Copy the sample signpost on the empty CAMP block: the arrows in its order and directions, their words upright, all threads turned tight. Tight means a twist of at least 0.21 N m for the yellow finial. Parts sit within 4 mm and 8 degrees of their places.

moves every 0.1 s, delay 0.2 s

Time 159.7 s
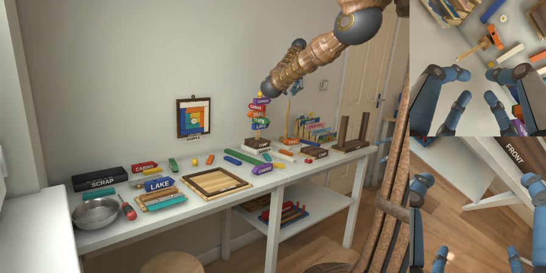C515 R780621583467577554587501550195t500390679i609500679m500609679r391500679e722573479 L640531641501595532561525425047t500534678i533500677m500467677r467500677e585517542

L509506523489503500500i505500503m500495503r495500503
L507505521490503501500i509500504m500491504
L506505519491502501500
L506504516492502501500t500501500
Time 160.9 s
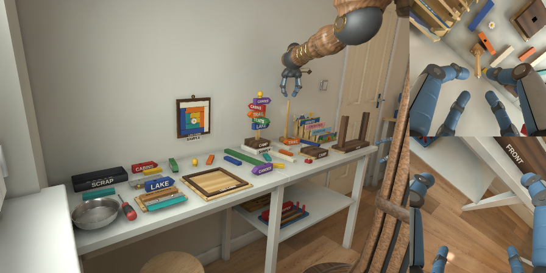C515 R779621583467577554587501550195t500390679i609500679m500609679r391500679e722573478 L647537659500600500554500416050t500535679i535500679m500465679r465500679e616484561

L500519498501500500500
L499526498t500495500i495500500m500505500r506500500
L498526498t500495500i495500500m500505500r505500500
L499526498t500499500i499500500m500501500r502500499
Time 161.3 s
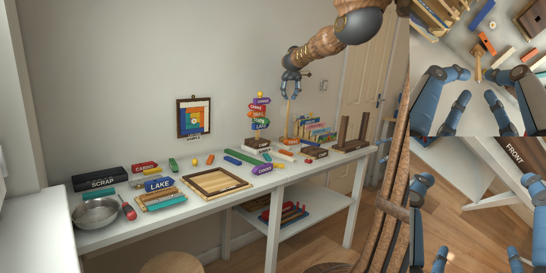C515 R780621583467577554587501550195t500390679i609500679m500609679r391500679e722573478 L648544659500600500554500416041t500530679i530500679m500470679r470500679e616488560

L499523498t500493497i490500496m500510496r511500495
L500518498t500498500i498500500m500502500r502500500
L500512498t500496499i494500498m500506498r506500498
L500505498t500492497i489500495m500511495r511500495
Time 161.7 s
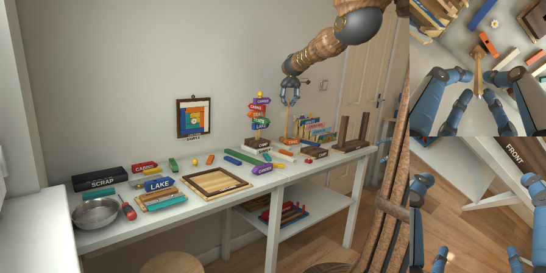C515 R779621583467577554587501550195t500390679i609500679m500609679r391500679e722573478 L647555659500600500554500416028t500524677i524500677m500476677r478500677e617492559

Lt500501501i502500501m500499501r497500501
Li505500503m500495503r494500503
hold
hold
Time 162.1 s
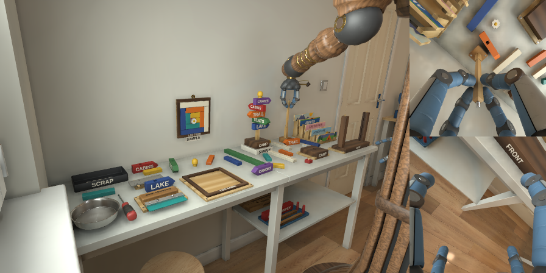C515 R779621583467577554587501550195t500390679i609500679m500609679r391500679e722573478 L647556659500600500554500416026t500524678i523500677m500478677r478500677e617493559

hold
hold
hold
L499498497
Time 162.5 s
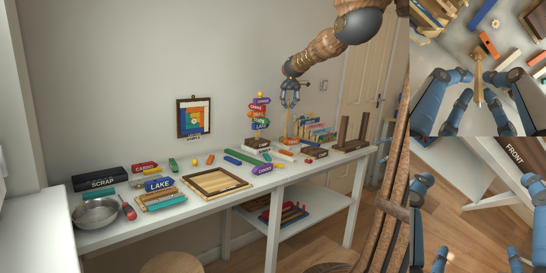C515 R779621583467577554587501550195t500390679i609500679m500609679r391500679e722573478 L647556659500600500554500416031t500525679i526500679m500474679r475500679e617493559

hold
hold
hold
hold
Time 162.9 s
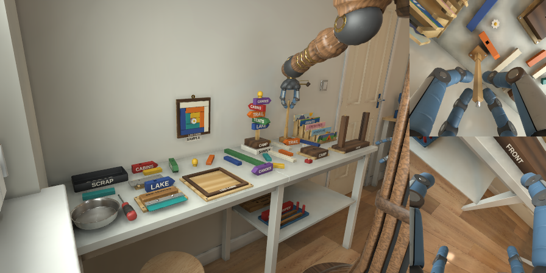C515 R779621583467577554587501550195t500390679i609500679m500609679r391500679e722573478 L647556659500600500554500416031t500525679i526500679m500474679r475500679e616493559

Lt500494500i495500500m500505500r505500500
hold
Lt500494500i494500500m500506500r505500500
Lt500494500i494500500m500506500r506500500
